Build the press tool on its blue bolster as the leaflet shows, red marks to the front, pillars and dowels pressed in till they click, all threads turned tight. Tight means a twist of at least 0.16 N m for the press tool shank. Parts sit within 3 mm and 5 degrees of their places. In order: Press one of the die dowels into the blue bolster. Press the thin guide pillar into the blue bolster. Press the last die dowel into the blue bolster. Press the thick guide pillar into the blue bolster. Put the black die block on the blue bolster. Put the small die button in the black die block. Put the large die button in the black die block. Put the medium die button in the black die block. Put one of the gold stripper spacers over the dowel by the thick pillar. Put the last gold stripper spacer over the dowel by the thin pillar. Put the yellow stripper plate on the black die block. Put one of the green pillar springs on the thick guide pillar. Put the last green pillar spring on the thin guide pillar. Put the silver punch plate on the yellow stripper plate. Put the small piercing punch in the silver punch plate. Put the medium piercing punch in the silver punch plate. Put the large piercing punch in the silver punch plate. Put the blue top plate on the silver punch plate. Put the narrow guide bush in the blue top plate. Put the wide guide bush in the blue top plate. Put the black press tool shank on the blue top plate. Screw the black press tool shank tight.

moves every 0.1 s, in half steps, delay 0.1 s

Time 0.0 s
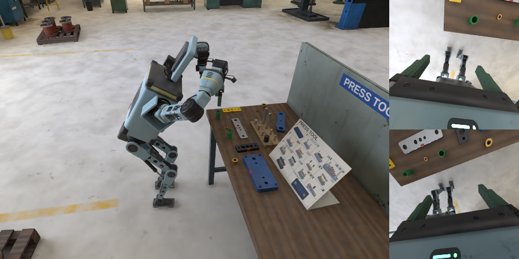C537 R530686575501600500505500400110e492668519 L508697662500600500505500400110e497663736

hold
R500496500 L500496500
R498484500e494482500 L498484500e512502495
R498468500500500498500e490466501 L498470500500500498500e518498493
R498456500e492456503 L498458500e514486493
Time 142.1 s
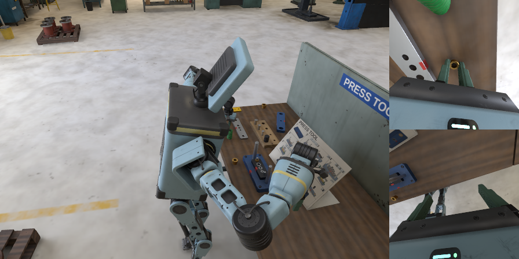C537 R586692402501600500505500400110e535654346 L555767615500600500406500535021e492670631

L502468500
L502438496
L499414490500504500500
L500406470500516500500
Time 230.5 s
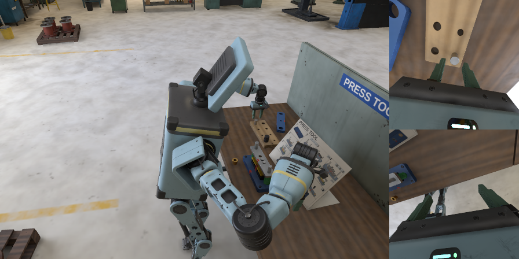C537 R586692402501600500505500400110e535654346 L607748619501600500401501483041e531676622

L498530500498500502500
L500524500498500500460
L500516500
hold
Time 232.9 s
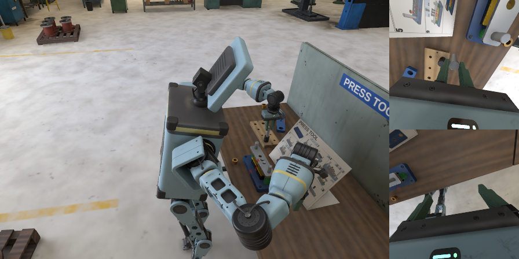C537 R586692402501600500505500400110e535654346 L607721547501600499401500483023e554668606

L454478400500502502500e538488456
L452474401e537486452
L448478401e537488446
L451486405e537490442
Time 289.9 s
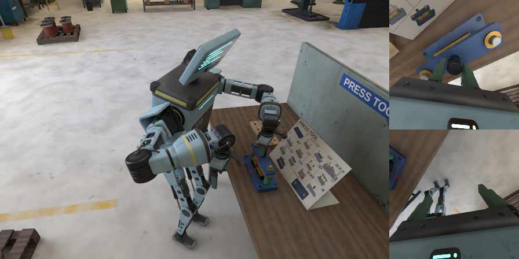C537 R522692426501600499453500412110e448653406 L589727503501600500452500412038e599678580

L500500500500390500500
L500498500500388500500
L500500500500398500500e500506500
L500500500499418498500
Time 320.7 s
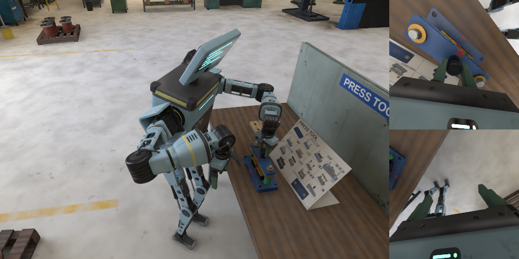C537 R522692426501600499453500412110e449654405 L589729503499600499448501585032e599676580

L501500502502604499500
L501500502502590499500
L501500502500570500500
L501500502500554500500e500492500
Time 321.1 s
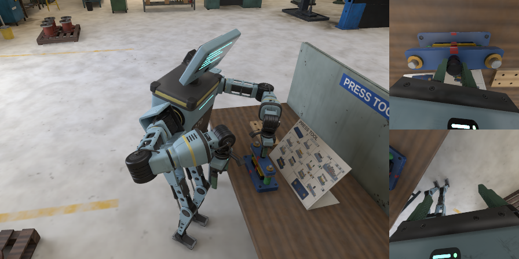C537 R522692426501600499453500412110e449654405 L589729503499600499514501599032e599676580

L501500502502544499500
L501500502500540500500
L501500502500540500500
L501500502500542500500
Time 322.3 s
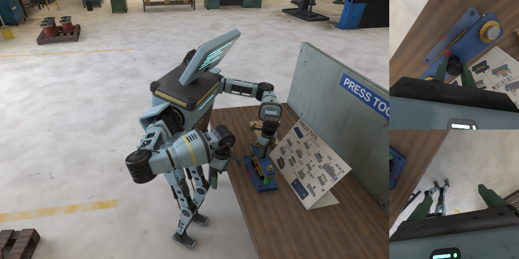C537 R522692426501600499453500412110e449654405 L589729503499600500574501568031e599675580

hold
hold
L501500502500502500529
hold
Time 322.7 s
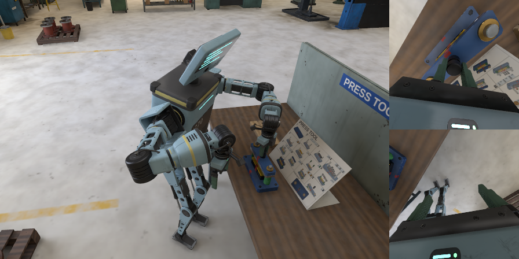C537 R522692426501600499453500412110e449654405 L589729503499600500575501566031e599675580

hold
hold
L499498498
L497486499
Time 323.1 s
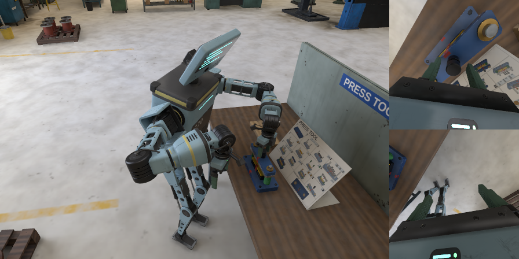C537 R522692426501600499453500412110e449654405 L589729503499600500576501565060e599675580

L498466501500498500500
L499440503e502464503
L498422508e502454506
L495416525e505454521
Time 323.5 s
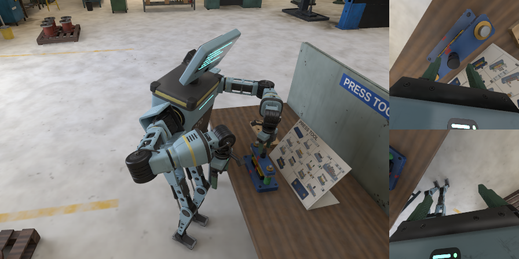C537 R522692426501600499453500412110e449654405 L589719503499600500576501566060e600671580

L493424546
L491440564
L490454570
L491470554
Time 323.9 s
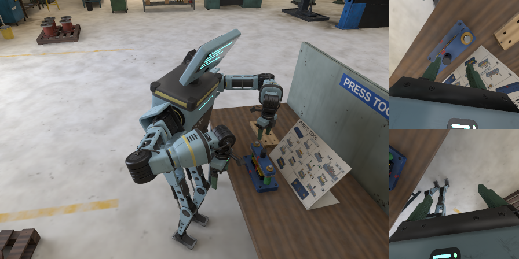C537 R522692426501600499453500412110e449654405 L587705514500600499576501566060e601663588

L494482533
L497494514
hold
L500500500
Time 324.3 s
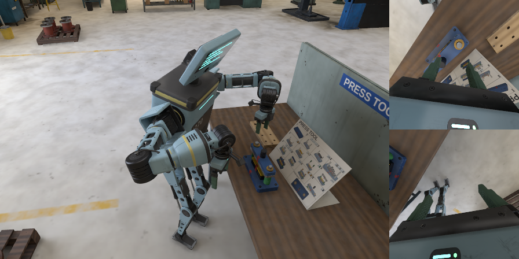C537 R522692426501600499453500412110e449654405 L586701521500600500576501565060e601661595

hold
hold
hold
hold
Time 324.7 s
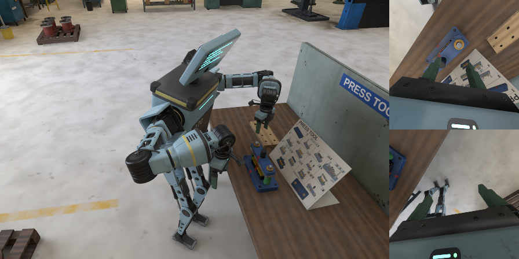C537 R522692426501600499453500412110e449654405 L586701521499600500576501565060e601661595

hold
hold
hold
hold
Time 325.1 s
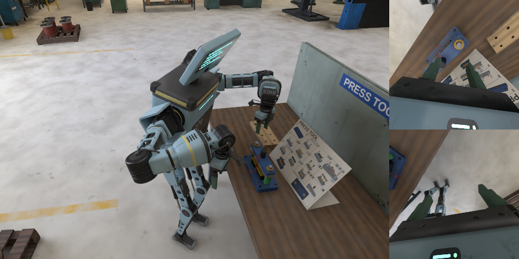C537 R522692426501600499453500412110e449654405 L586701521499600500576501565060e601661595

done
